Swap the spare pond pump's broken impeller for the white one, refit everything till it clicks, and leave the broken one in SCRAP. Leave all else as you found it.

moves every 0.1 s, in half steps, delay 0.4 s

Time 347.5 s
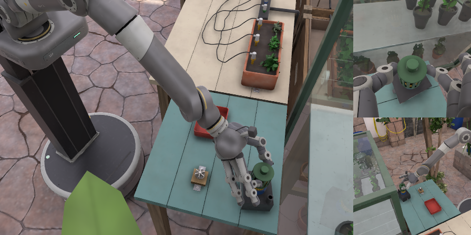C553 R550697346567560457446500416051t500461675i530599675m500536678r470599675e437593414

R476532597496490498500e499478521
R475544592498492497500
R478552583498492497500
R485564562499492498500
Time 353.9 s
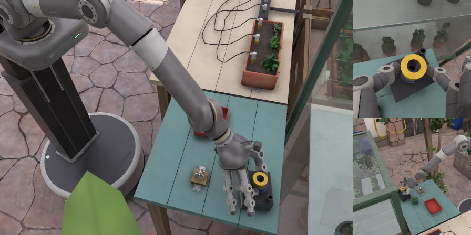C553 R550710346559569459446495416044t500465675i530607671m500532677r470613666e445605419

Rr500493504
hold
hold
Ri500508495r500504497
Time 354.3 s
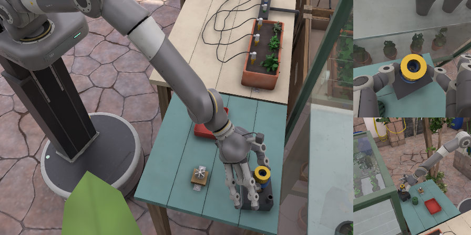C553 R550705346559570459446495416044t500465675i530602674m500532677r470603673e443598420

Rr500517490
Rr500518489
Ri500507495r500518488
Ri500507495r500513489
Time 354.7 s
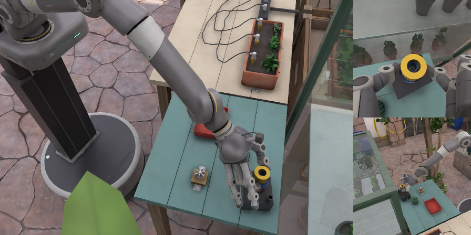C553 R550704346559570459446495416044t500465675i530602674m500532677r470598675e443598420

Ri500507495r500511491
Ri500507495
Ri500507494r500506494
hold
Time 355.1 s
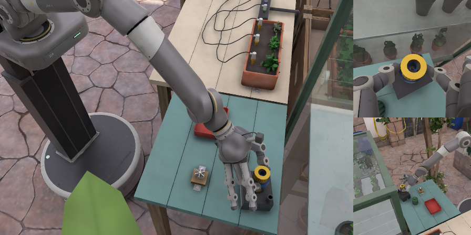C553 R550704346559569459446495416044t500465675i530610669m500532677r470618663e443598420

hold
R486506498500502500500
R468514497498504501500
R449524496500506500500
R434530496500506500500
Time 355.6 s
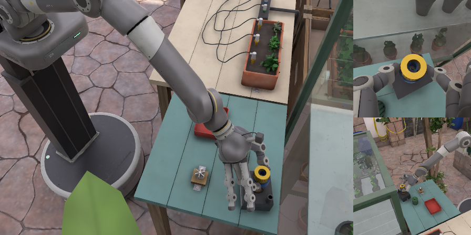C553 R550704346559569459446495416044t500465675i530616665m500532677r470623659e443598420

R421534493501506502500
R418538492501508502500
R427546493501506502500
R440556498501504502500
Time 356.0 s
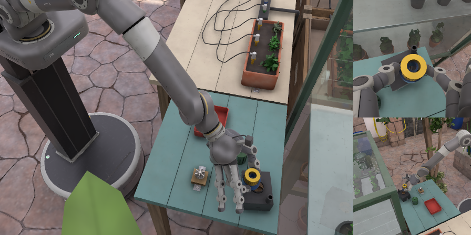C553 R542708345557569457444495418044t500465675i530616665m500532677r470622659e442596419

R464566495e507534487
R489568499500502500500e518548494
R500556503e514544492
R497536500e508528494
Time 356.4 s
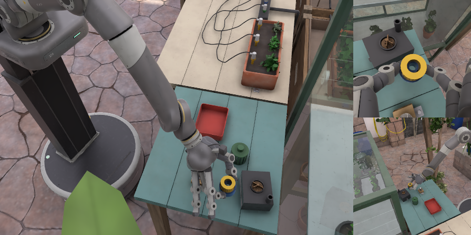C553 R525718344555570454440495420044t500465675i530616665m500532677r470622659e437593414

R497516500e503514498
R500504500e502506499
hold
hold
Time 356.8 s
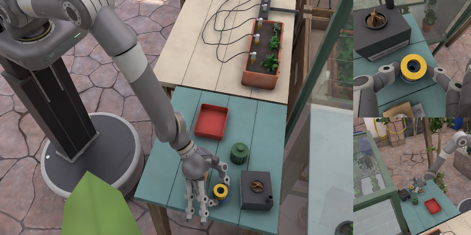C553 R522731344554570454439495421044t500465675i530616665m500532677r470622659e439601411

R500500500501500502500t500525492i500505496m500462485r500504496
Rt500509498i500502499m500486497r500502499
Rt500499500i500499500m500501500r500501500
Rt500498500i500498501m500501500
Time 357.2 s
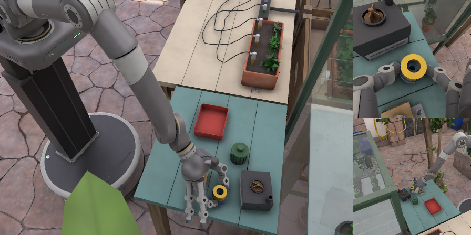C553 R521732344554570454439495421044t500465675i530616665m500532677r470622659e440603411

Rt500497500i500498501m500502500
R500498500t500497500i500501500m500502500
R500480500t500497500m500502500
R502458499r500501499
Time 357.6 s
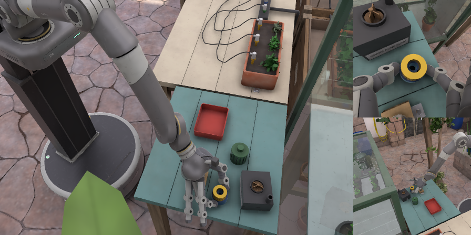C553 R521732344553571454439495421048t500463675i530615665m500534678r470624658e440603411

R504432499t500499500i500503497m500502500r500502498
R511418501i500506495m500502500
R543430507499496496500t500499501i500507494m500502500r500503497
R575456513499492488500i500505495r500504496
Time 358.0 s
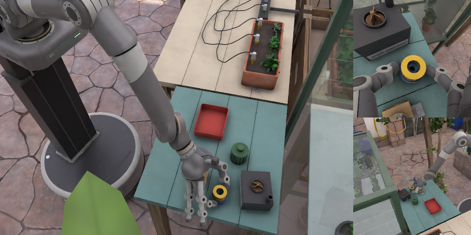C553 R522729344554571454439495421053t500460675i530616664m500536678r470622660e439601412

R589476515497490487500i500503497r500505496
R587484514497490487500
R568488513499492488500
R545494509500496493500r500501499
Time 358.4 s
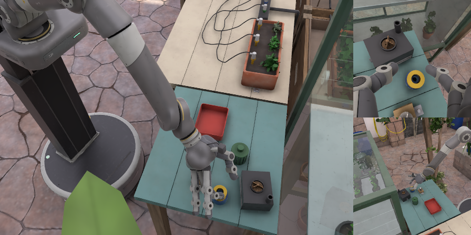C553 R528714345557569455440496420056t500459675i530622659m500538678r470621661e437592415

R522496503499498496500
hold
hold
hold
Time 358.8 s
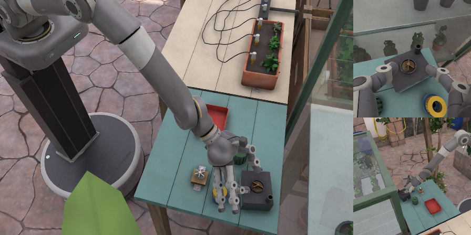C553 R545711347565563458445500416057t500459676i530624657m500539678r470625657e439598414

R506514495
R514530492
R514536492
R510530493
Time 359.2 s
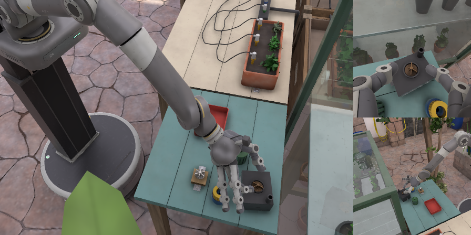C553 R547710348566563458446500416057t500459676i530624657m500539678r470625657e440599414

R503518498
hold
hold
hold
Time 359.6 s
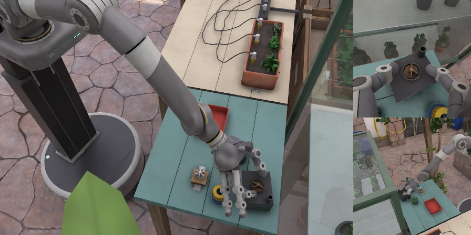C553 R550716346566563458446500416057t500459676i530624657m500539678r470625657e441605413

Rt500505500m500495500
hold
Rt500505500m500495500
Rt500505500m500495500
Rt500505500m500495500
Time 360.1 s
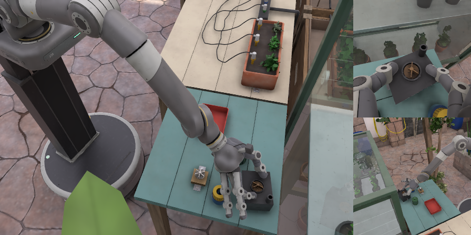C553 R550718346566562458446500416057t500459676i530624657m500539678r470625657e442607412

Rt500505500m500495500
Rt500505500m500495500
Rt500505500m500495500
Rt500505500m500495500
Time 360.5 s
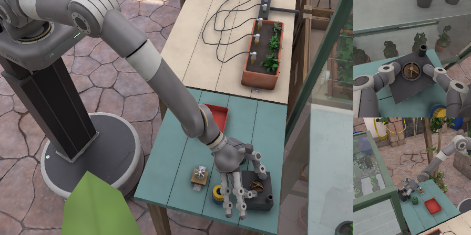C553 R550718346566562458446500416044t500465676i530624657m500532678r470625657e442607412

Rt500505500m500495500
Rt500501500m500499500
Rt500505498i500498502m500493497r500497502
Rt500509497i500493506m500486495r500493506
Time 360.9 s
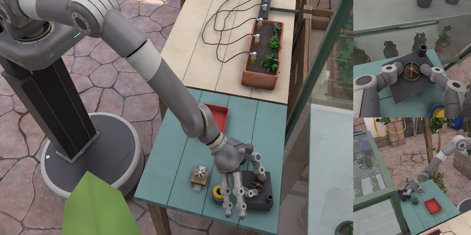C553 R550718346566562458446500416033t500470676i530624657m500526678r470625657e442607412

Rt500512496m500482494r500493506
R500490500i500492506r500492506
R498474501i500492506r500492506
R498450501i500492506r500492506
R498426501i500492505r500492505
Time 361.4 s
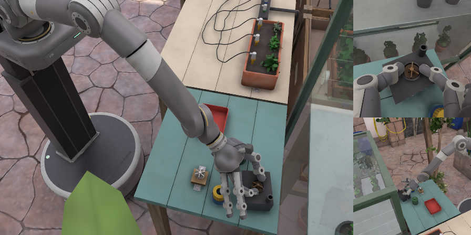C553 R550718346566563458446500416029t500472676i530622659m500524677r470622659e442607412

R490428520501498502500i500492505r500492505
R475452552501494502500i500492505r500492505
R466480577500490500500i500492505r500492505
R462498585500490500500i500492504e481448517
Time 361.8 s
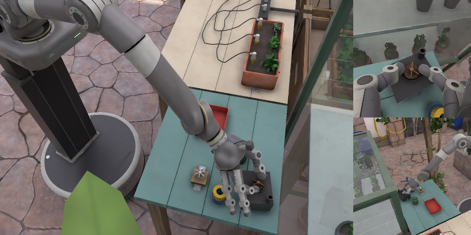C553 R550712346566562458446500416028t500472676i530612667m500524677r470612667e441603413

R460508589500490500500e486456521
R460510592500490500500e486462518
R458510590500490500500i500497501e487468515
R460510589500488500500e488470517
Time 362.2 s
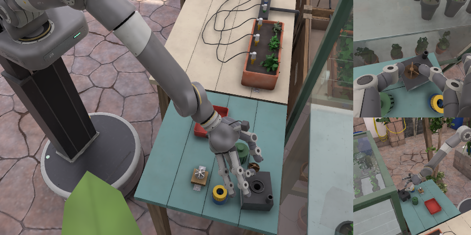C553 R545701356567563461449500414028t500472676i530603673m500524677r470603673e436588416

R460510589501488502500
R461510590501490502500
R461508590502490499500
R458510590502490499500
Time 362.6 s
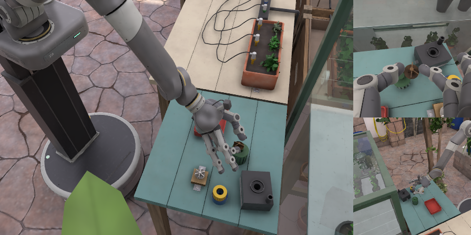C553 R536703376570562465456500410028t500472676i530597675m500524677r470599675e433579421

R461514583500490500500
R466522574500490500500
R477528555
R488532527501496502500
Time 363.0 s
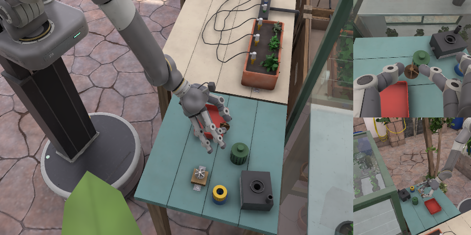C553 R527705397573562471464500407028t500472676i530595676m500524677r470599675e431574425

R495526509
R498512501
hold
hold
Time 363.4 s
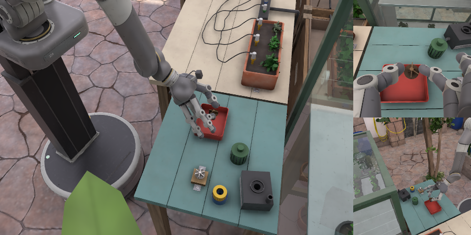C553 R519709413575562476469500405028t500472676i530595676m500524677r470599675e433574428

hold
R498514501
R498528504
R501538504e522532499
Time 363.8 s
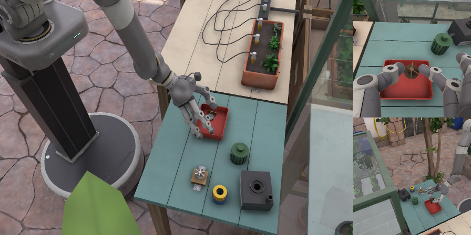C553 R518713414574563477471500404028t500472676i530595676m500524677r470599675e434576427

R500542503e523536497
R498538501
R500530500
R500516500
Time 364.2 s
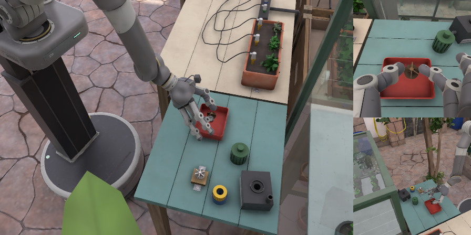C553 R518717415574563477471500404028t500472676i530595676m500524677r470599675e436579426

hold
hold
hold
Rt500509497m500488496
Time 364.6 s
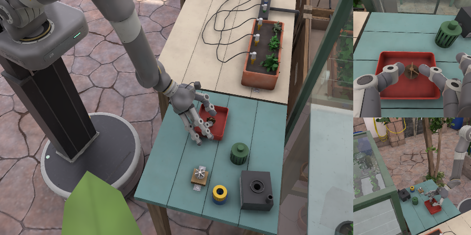C553 R518724415574563477471500404028t500472676i530595676m500524677r470599675e440586425

Rt500503499m500496499
Rt500499500m500501500
Rt500498500m500502500
Rt500497500m500503500
R500496500t500496500m500504500
R500482500t500492500i500514493m500508500r500512492
R498466494t500494500i500520489r500519488
R490460470501506502500i500522486r500519487
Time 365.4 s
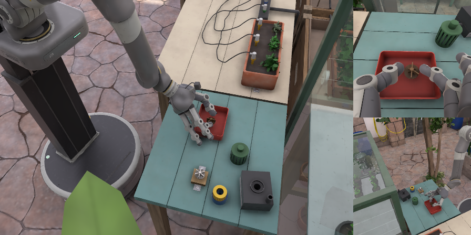C553 R518724415574563477471500404032t500471676i530595676m500526678r470599675e440586425

R482464443501510502500i500515489r500513490
R477480421500514500500i500511492
R475498411500516500500r500508493
R472506405500518500500i500503497r500507494e488504474
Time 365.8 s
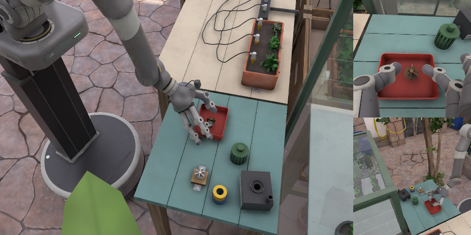C553 R518721415574563477470500404045t500465676i530606671m500533678r470609669e438583425

R471506404500518500500i500501499r500505496
R472504408500518500500i500503497r500503497
R471504406498518501500
R473504412498518501500
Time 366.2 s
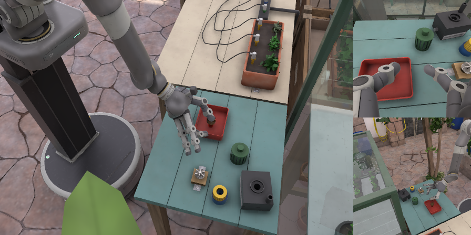C553 R513716399571563470461500408048t500463676i530624658m500534678r470619662e432579421

R476504423500516500500
R481502439500512500500
R487502460500508500500
R494500482
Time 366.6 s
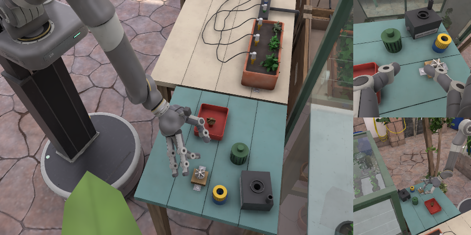C553 R507717377566564460449500414048t500463676i530622659m500534678r470624658e429580414

hold
hold
R500500500
R502502499
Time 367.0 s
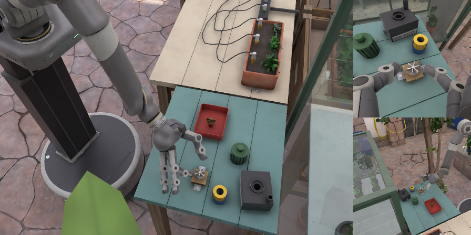C553 R503718363562564455441500419048t500463676i530622659m500534678r470624657e427582410

R509516495
R514528492
R514534492
R509530495
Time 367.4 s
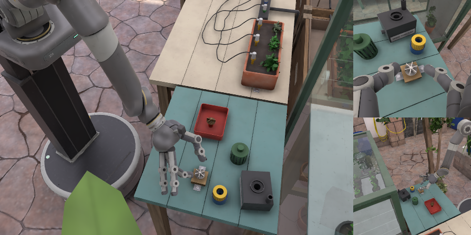C553 R502718363562564454441500420048t500463676i530622659m500534678r470624657e427582410

R503518498
R502504499
hold
hold
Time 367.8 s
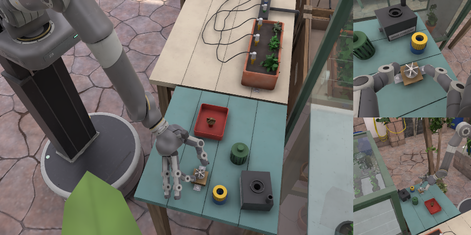C553 R505723361562564454441500420048t500463676i530622659m500534678r470624657e429587408

Rt500505500i500503497m500496500
hold
Rt500505500m500496500
Rt500505500i500503497m500496500
Rt500505500m500496500
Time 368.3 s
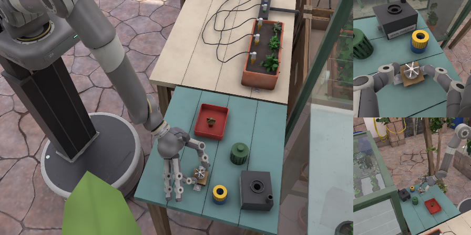C553 R505725361562564454441500420048t500463676i530622659m500534678r470624657e430589407

Rt500505500m500496500
Rt500505500m500496500
Rt500505500m500496500
Rt500501500m500498500
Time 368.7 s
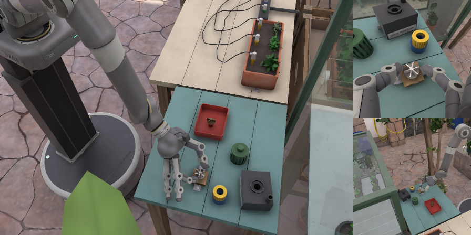C553 R505725361562564454441500420037t500469676i530621660m500529678r470624657e430589407

Rt500505498i500501499m500491497r500496503
Rt500509497i500497502m500485495r500493506
Rt500511496i500494505m500483494r500492506
R498490501t500512496i500493505m500483494r500492506e502492509
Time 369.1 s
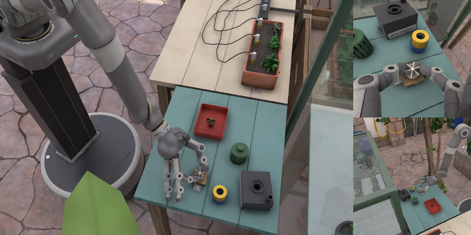C553 R505725361562564454441500420030t500473676i530621660m500527678r470624657e430589407

R498472501i500495504m500483495r500492506
R500446500i500496503r500492505
R502420499i500494504r500492505
R521420491i500497502r500492505
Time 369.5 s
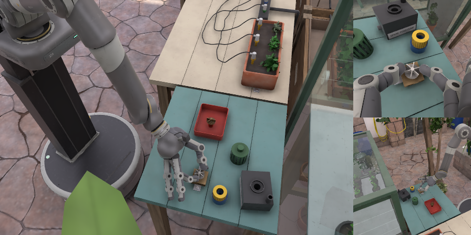C553 R505725361562564454441500420028t500474676i530614666m500525677r470617663e430589407

R557438482500498500500r500492505
R584466471500496500500i500499501r500492505
R596484467500496500500r500491504
R597490466500496500500
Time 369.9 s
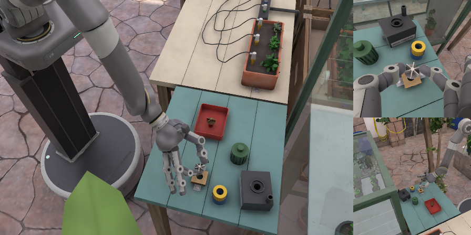C553 R506712361562563454440500420027t500474676i530608670m500525678r470608669e427580411

R599492464498496501500i500501499r500495502
R598494467498496501500
R592494469500496500500i500501499
R572502475499496498500i500497502
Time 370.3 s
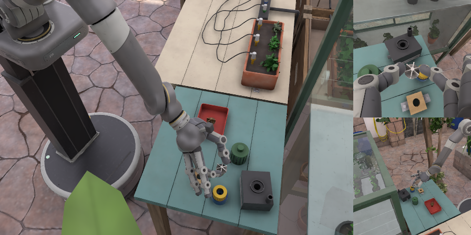C553 R525705355563564456443500418027t500474676i530607671m500525678r470597675e429580414

R543514484
R520518493
R506508498
R500502500i500500499
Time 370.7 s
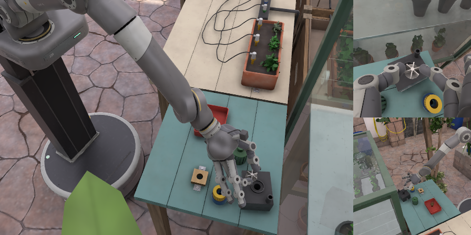C553 R546703347564564458445500416027t500474676i530607670m500525678r470594676e437592415

hold
Ri500499500
R500506500498500501500i500495503
R503514500495500504500i500493503
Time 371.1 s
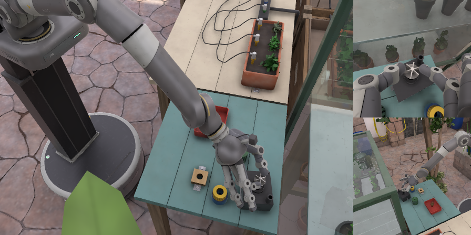C553 R550706346565564458446500416027t500474676i530604673m500525678r470594676e440599415

R504522502495500504500
R502526503
R497530500i500497501
R500528500500500500500
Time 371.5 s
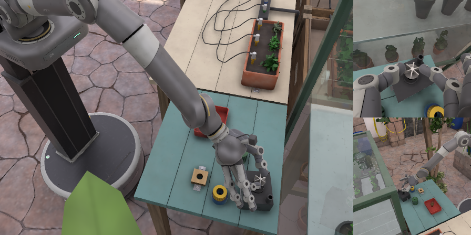C553 R550707346564564457446499416027t500474676i530601674m500525678r470594676e441599415

R501526502
R500526500
R499518498
hold
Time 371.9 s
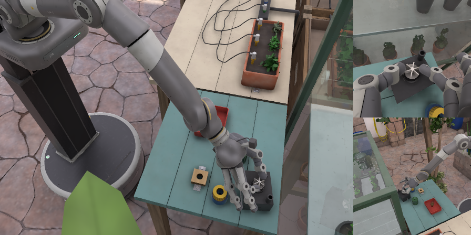C553 R550713346564564456446497416027t500474676i530596676m500525678r470594676e443603417

R500500500
hold
hold
R500500500501500502500t500506498m500491497
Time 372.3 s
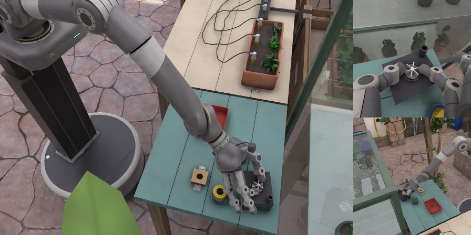C553 R550718346564564457446497416027t500474676i530594676m500525678r470594676e444608416

Rt500501500m500499500
Rt500498500m500501500
Rt500497500m500502500
R500498500t500496500m500503500
R500496500t500491500i500509496m500508500r500509496
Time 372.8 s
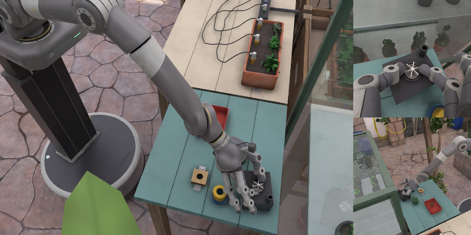C553 R550718346563564457446497416028t500474676i530594676m500525678r470594676e444608416

R498480501t500491500i500519490m500507500r500519490
R490464500t500494500i500520489r500520489
R463460501500502503500i500517488r500517488
R434470503501506504500i500512491r500512490
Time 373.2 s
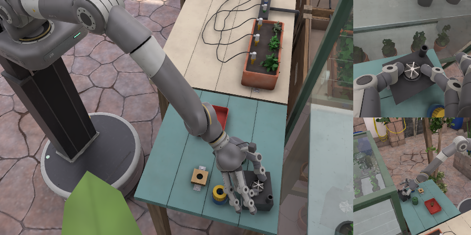C553 R550718346563564457446497416035t500471676i530595676m500529678r470594676e444608416

R416498502504508505500i500509493r500509493e478446504
R406528502504508505500r500506495
R407540504502506506500i500502498
R414534503502506506500r500501499
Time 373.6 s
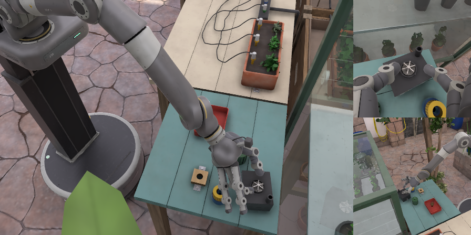C553 R545711346562565456445496417048t500464676i530617664m500535678r470616664e442600417

R434526503501506504500i500501499
R458518502501504502500
R480510500501502502500
hold
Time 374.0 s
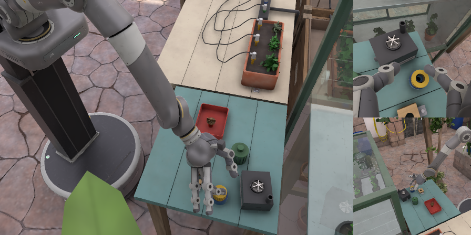C553 R524716347557568454441495420048t500463676i530624658m500535678r470624658e437591416

hold
R501500502
R502502499t500495500m500504500
R508514494t500492500m500507500
